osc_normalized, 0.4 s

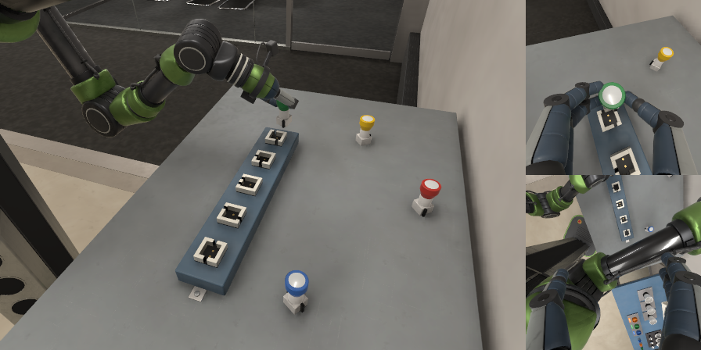R 218 -249 1426, 11 -1 -99, 61 -79 7, 126, tips 0 -75 146, 12 74 147, -12 74 147. L 566 -65 990, 65 32 -69, 43 -90 -2, 25, tips 0 21 144, 12 -22 146, -12 -21 146. Base. Camera 292 -695 1376, 24 71 -66, 94 -35 -3

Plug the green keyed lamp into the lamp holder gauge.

[0.000, 0.000, 0.000, 0.000, 0.000, 0.000, -1.00, 0.000, 0.000, 0.000, 0.000, 0.000, 0.000, 0.000, 0.000, 0.000, -0.064, -0.034, -0.066, 0.004, 0.006, 0.142, 0.84, 0.000, 0.000, 0.000, 0.000, 0.000, 0.000, 0.000, 0.000, 0.000, 0.000, 0.000, 0.000]
